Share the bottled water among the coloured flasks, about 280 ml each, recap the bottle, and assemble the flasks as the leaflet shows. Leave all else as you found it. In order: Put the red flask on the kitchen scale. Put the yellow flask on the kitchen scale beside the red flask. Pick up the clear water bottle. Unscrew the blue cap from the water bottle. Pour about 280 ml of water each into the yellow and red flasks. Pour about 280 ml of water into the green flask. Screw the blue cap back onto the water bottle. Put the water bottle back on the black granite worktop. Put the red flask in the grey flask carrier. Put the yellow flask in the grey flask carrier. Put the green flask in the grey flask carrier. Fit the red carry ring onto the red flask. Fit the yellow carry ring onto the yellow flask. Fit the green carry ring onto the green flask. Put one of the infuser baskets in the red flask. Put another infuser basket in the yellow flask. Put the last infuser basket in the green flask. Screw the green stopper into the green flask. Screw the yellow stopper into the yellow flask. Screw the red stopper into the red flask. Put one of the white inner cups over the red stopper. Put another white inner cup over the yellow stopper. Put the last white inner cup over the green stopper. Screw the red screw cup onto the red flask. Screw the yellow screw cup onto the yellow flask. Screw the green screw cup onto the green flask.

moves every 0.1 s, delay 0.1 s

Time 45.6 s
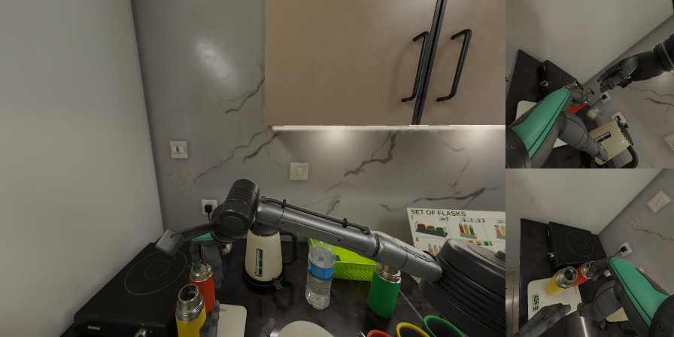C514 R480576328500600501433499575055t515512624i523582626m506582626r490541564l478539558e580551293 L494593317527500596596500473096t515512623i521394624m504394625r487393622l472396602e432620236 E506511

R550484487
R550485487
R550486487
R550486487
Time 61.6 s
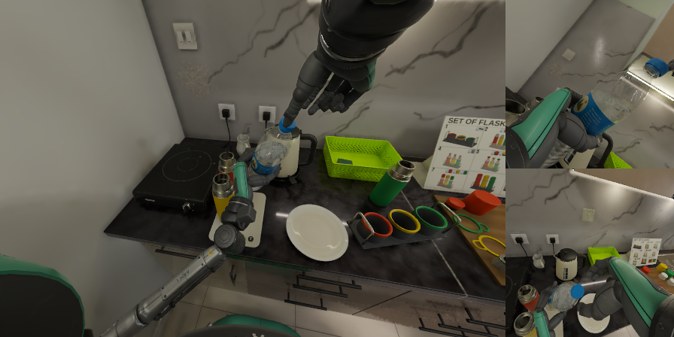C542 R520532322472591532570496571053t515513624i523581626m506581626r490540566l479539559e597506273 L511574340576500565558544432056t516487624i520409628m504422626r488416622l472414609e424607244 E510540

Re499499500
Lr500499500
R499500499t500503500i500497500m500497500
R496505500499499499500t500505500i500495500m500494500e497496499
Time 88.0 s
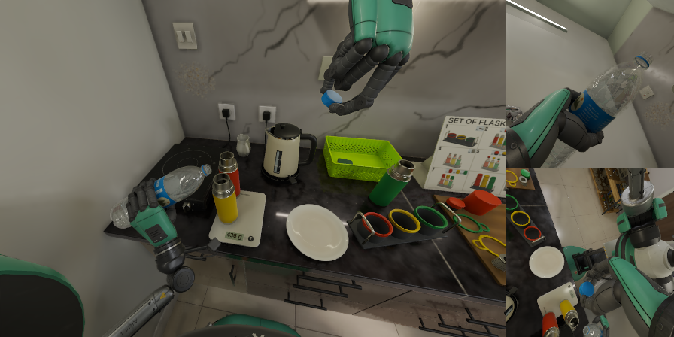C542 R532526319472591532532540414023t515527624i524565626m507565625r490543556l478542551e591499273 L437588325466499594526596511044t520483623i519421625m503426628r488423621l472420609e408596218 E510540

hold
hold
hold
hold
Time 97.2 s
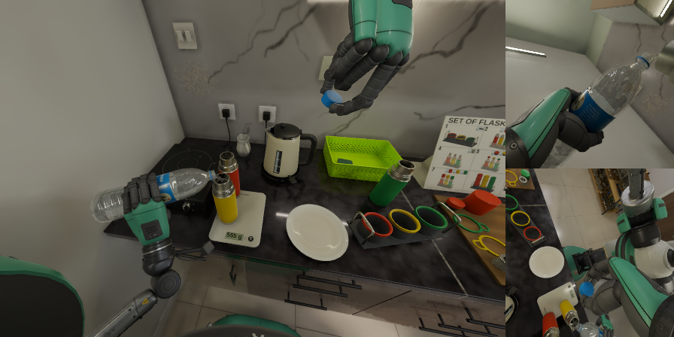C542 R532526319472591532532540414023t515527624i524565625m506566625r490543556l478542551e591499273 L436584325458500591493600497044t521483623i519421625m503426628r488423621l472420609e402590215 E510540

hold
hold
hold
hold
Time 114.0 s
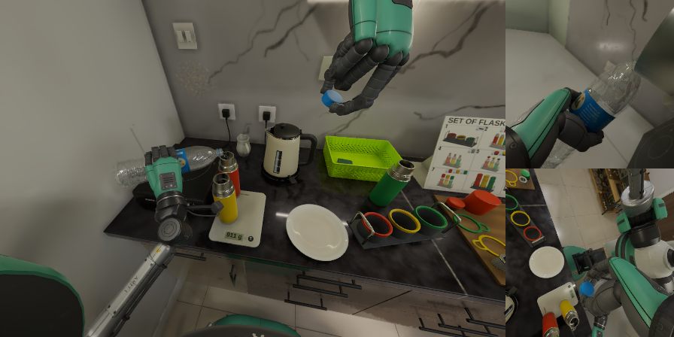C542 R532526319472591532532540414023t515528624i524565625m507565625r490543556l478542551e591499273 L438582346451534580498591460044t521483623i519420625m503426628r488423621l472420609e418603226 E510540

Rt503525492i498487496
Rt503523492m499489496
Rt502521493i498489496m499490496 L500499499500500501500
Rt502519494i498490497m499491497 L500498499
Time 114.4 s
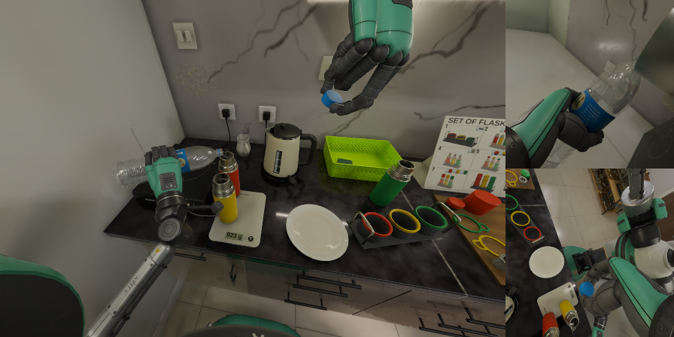C542 R532526319472591532532540414023t515527624i523565625m506566625r490543556l478542551e591499273 L438582346451534580498591460044t521483623i519420625m503426628r488423621l472420609e417603225 E510540

Rt502518495m500492497 L501498500499500501500
L501497500
hold
Rt502518495i499491498
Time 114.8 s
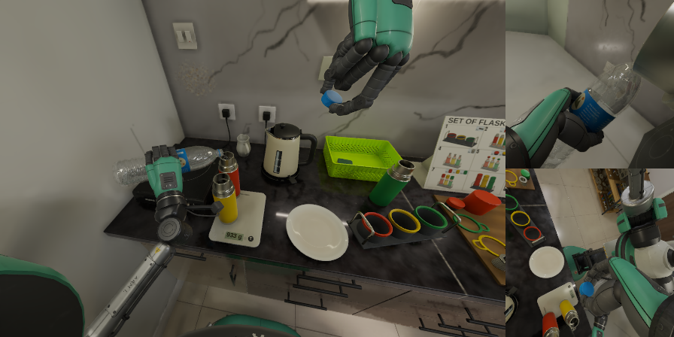C542 R532526319472591532532540414023t515527624i523565625m506566625r490543556l478542551e591499273 L438581347450534580497591459044t521482623i519420625m503426628r488423621l472420609e417603226 E510540

hold
Rt502519494i499490497
hold
hold
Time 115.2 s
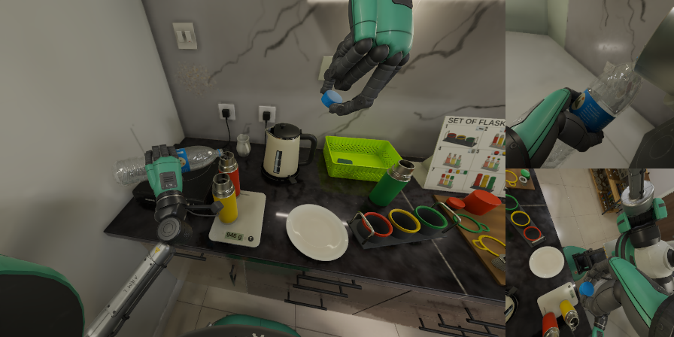C542 R532526319472591532532540414023t515527624i523565625m506566625r490543556l478542551e591499273 L438581347450534580497591459044t521482623i519420625m503426628r488423621l472420609e417603226 E510540

hold
Rt502521494i498489497m500490496
Rt502521493
Ri498488497
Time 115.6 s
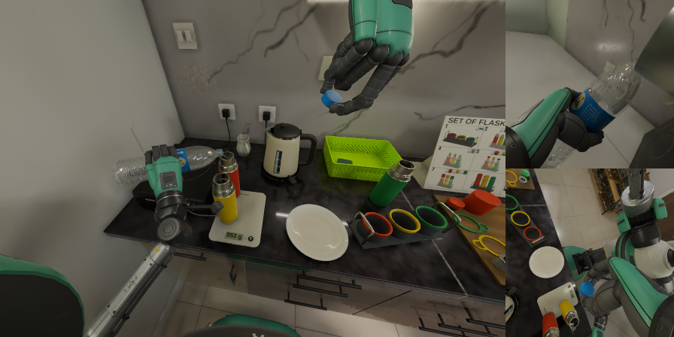C542 R532526319472591532532540414023t515527624i523565625m507566625r490543556l478542551e591499273 L438581347450534580497591459044t521482623i519420625m503426628r488423621l472420609e417603226 E510540

hold
hold
Rt502520494i499489496
hold
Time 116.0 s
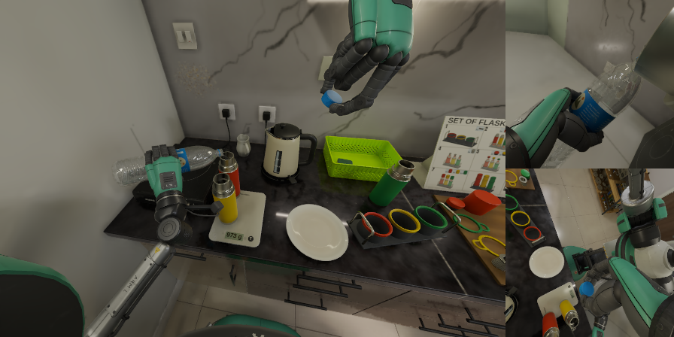C542 R532526319472591532532540414023t515527624i523565626m507566625r490543556l478542551e591499273 L438581347450534580497591459044t521482623i519420625m503426628r488423621l472420609e417603226 E510540

hold
Rt502519494i498490497m500491496
hold
hold
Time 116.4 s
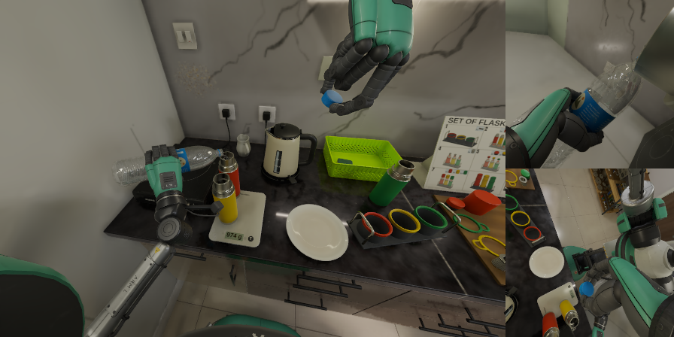C542 R532526319472591532532540414023t515527624i524565625m507566625r490543556l478542551e591499273 L438581347450534580497591459044t521482623i519420625m503426628r488423621l472420609e417603226 E510540

Rt503521494i498489497m499490497
Rt503523492i498488496m499489496
hold
Rt502523493 L500503499501500497500
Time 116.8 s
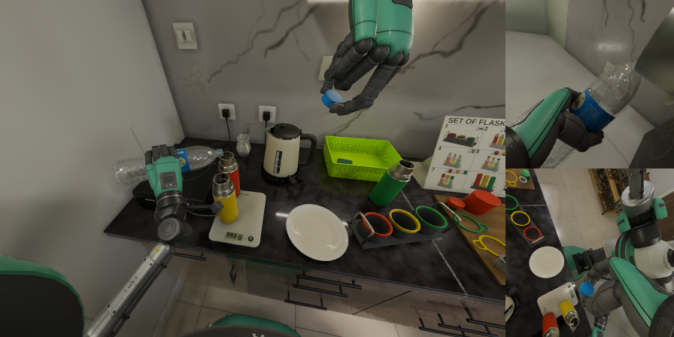C542 R532526319472591532532540414023t515527624i523565625m507565625r490543556l478542551e591499273 L438581347450534580497591459044t521482623i519420625m503426628r488423621l472420609e417603226 E510540

L500507499503500494500
L500510499504500491500
L500510499504500491500
Rt502521493i498489497m500490496 L500508500504500492500
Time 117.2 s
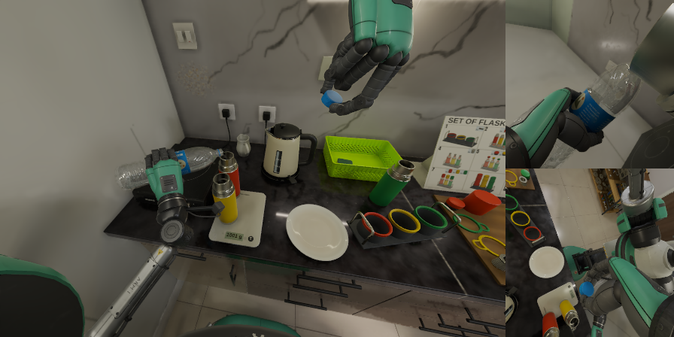C542 R532526319472591532532540414023t515527624i523565625m507565625r490543556l478542551e591499273 L438585346454535581505593463044t521482623i519420625m503426628r488423621l472420609e419603225 E510540

Rt502520493m500491496 L500506500503500494500
Rt502519494i499490497 L501503500
L501502499501500498500
Rt502522493i499488497m499490496 L500501499
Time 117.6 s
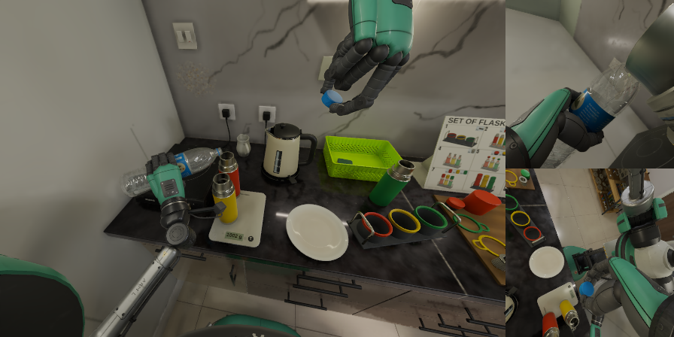C542 R532526319472591532532540414023t515527624i523565625m507566625r490543556l478542551e591499273 L439587347456535583512594467044t521482623i519420625m503426628r488423621l472420609e420604225 E510540

Rt502524492i498488496m499489496 L500500500500500499500
L500495500
Rt503523493 L501490500499501501500
L501483501500503501500
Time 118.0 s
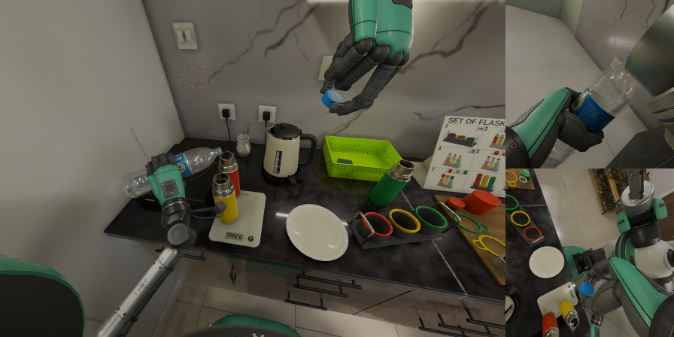C542 R532526319472591532532540414023t515528624i524565625m506565625r490543556l478542551e591499273 L438586347457535583514594467044t521482623i519420625m503426628r488423621l472420609e420604225 E510540

L501478504503506499500
L502477507506509496500
Rt502521493i498489497m500490496 L502478509507512493500
L502479509508513492500
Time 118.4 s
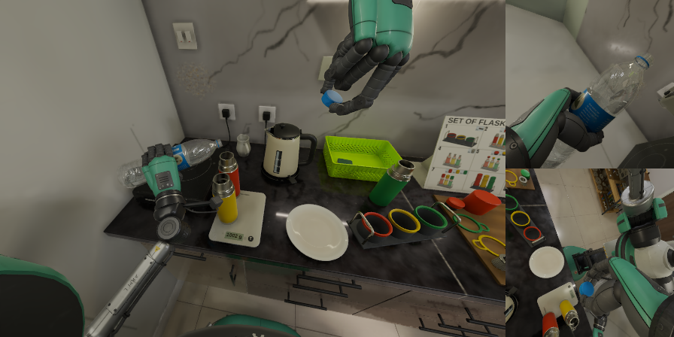C542 R532526319472591532532540414023t515527624i524565625m506565625r490543556l478542551e591499273 L439579349465532588513595470044t521482623i519420625m503426628r488423621l472420609e417603226 E510540

L503479509509513493500
L503479510509513493500e484493511
L503479510508513493500e485493512
L503480510508513493500e487494512
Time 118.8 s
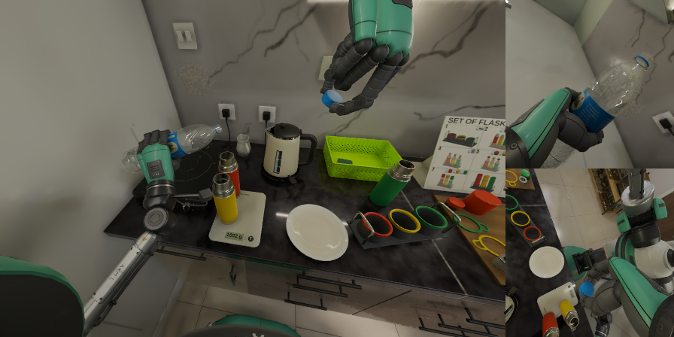C542 R532526319472591532532540414023t515527624i523565625m507565625r490543556l478542551e591499273 L442569354489522597520596480044t521482623i519420625m503426628r488423621l472420609e409600231 E510540

L503480511509512492500e489495513
Rt502520494m500491497 L503480511509512493500
L502480510508512493500
L502484508506510495500
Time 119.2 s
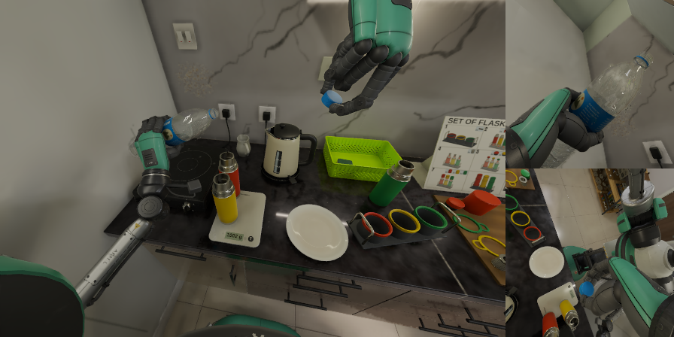C542 R532526319472591532532540414023t515527624i523565625m507566625r490543556l478542551e591499273 L444560359509510599528595488044t521482623i519420625m503426628r488423621l472420609e405598237 E510540

Ri499489497 L501488505504507496500
Rt501519494 L501494502503504498500
hold
L501499499500500501500
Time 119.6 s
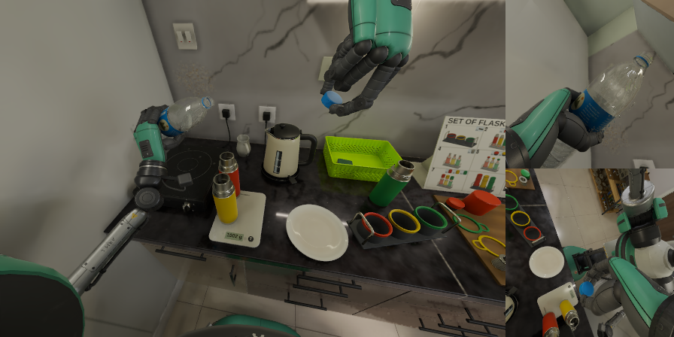C542 R532526319472591532532540414023t515527624i524565625m507566625r490543556l478542551e591499273 L444556361519503598533594491044t521482623i519420625m503426628r488423621l472420609e404597240 E510540

hold
L500499500
hold
Rt502518495i498490497
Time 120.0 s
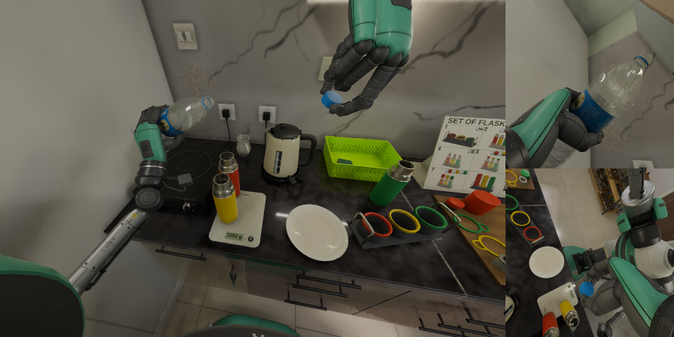C542 R532526319472591532532540414023t515527624i524565625m507566625r490543556l478542551e591499273 L444556361518504598533594490044t521482623i519420625m503426628r488423621l472420609e404597240 E510540

hold
hold
hold
hold
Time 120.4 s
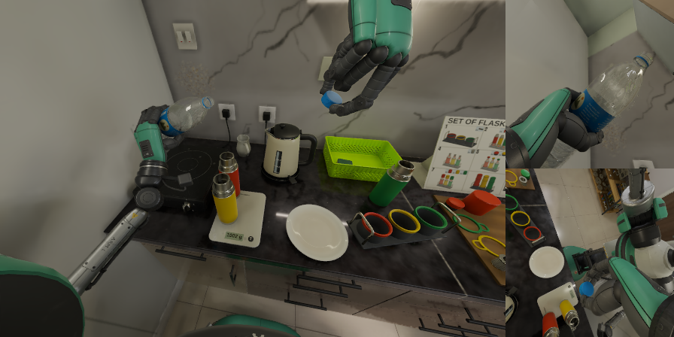C542 R532526319472591532532540414023t515527624i524565625m507566625r490543556l478542551e591499273 L444556361518504598533594490044t521482623i519420625m503426628r488423621l472420609e404597240 E510540

hold
hold
hold
hold
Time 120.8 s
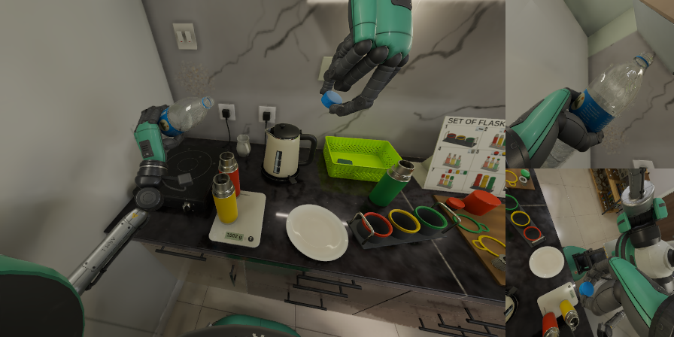C542 R532526319472591532532540414023t515527624i524565625m507566625r490543556l478542551e591499273 L444556361518504598533594490044t521482623i519420625m503426628r488423621l472420609e404597240 E510540

B500496500
B500490500
Rt503519494 B500483500
B500477500
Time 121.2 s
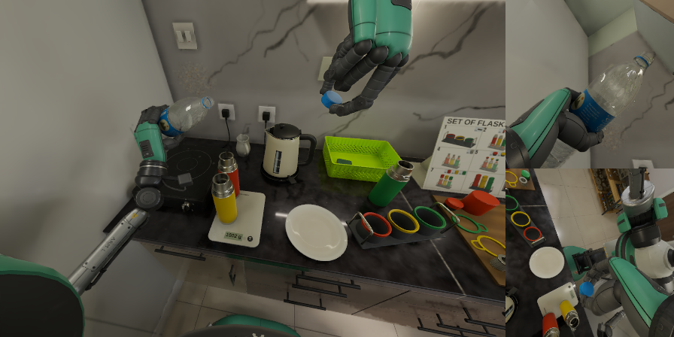C542 R532526319473591532532540414023t515527624i524565625m507566625r490543556l478542551e594499273 L445557361518504598533594490044t521482623i519420625m503426628r488423621l472420609e406597239 E510540

B500470500
Rt503520494i498489497m499490496 B500464500
Rt503521494 B500459500
B499455500
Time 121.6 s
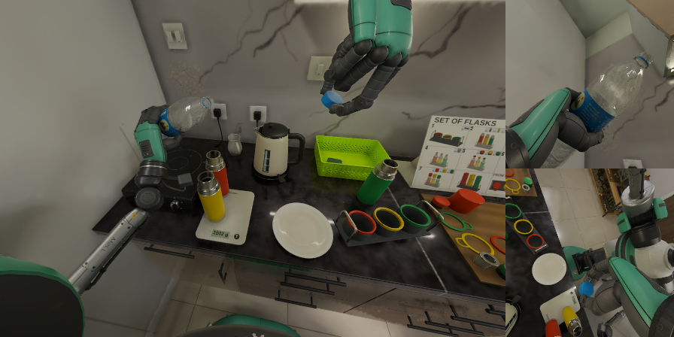C542 R532526319473591532532540414023t516527624i524565625m507565625r490543556l478542551e594499273 L445556361518504598533594490044t521482623i519420625m503426628r488423621l472420609e406597239 E510540

B499451500
B500447500
B500443500
Rt501519494 B500440500
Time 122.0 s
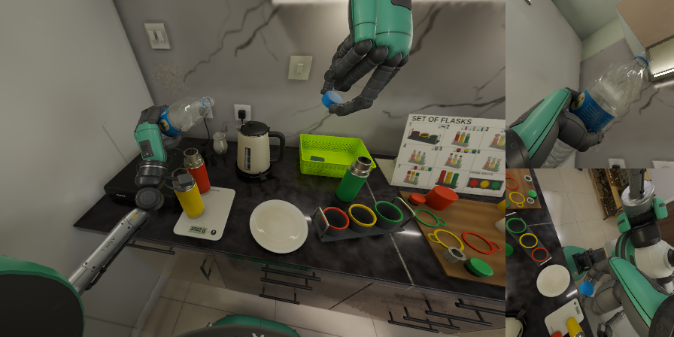C542 R532526319473591532532540414023t516528624i524566626m506565625r490543556l478542551e595499273 L445556361518504598533594491044t521482623i519420625m503426628r488423621l472420609e407597239 E510540

B500439500
B500438500
B499437500
B499437500
